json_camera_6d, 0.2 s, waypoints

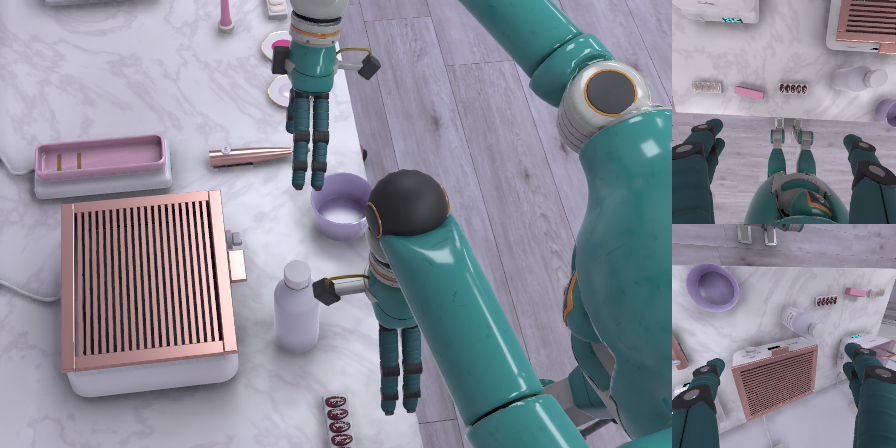R -45 -94 1331, -13 85 51, 16 52 -84, 126, tips 0 -75 146, 12 74 147, -12 74 147. L 55 124 1145, -4 59 81, -15 -80 58, 126, tips 0 75 145, 12 -74 147, -12 -74 147. Camera 1278, 4 -59 -81
{"right": {"position": [-0.045, -0.094, 1.331], "rotation": [0.979, 0.024, 0.203, 0.161, 0.520, -0.839], "gripper": 0.126, "thumb": [0.000, -0.075, 0.146], "index": [0.012, 0.074, 0.147], "middle": [-0.012, 0.074, 0.147]}, "left": {"position": [0.055, 0.124, 1.145], "rotation": [-0.988, 0.098, -0.117, -0.148, -0.804, 0.576], "gripper": 0.126, "thumb": [0.000, 0.075, 0.145], "index": [0.012, -0.074, 0.147], "middle": [-0.012, -0.074, 0.147]}}

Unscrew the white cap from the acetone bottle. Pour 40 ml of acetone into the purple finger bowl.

{"right": {"position": [-0.048, -0.035, 1.296], "rotation": [0.992, -0.069, 0.103, 0.124, 0.619, -0.776], "gripper": 0.126, "thumb": [0.000, -0.075, 0.146], "index": [0.012, 0.074, 0.147], "middle": [-0.012, 0.074, 0.147]}, "left": {"position": [0.055, 0.124, 1.145], "rotation": [-0.988, 0.098, -0.117, -0.148, -0.805, 0.575], "gripper": 0.126, "thumb": [0.000, 0.075, 0.145], "index": [0.012, -0.074, 0.147], "middle": [-0.012, -0.074, 0.147]}}
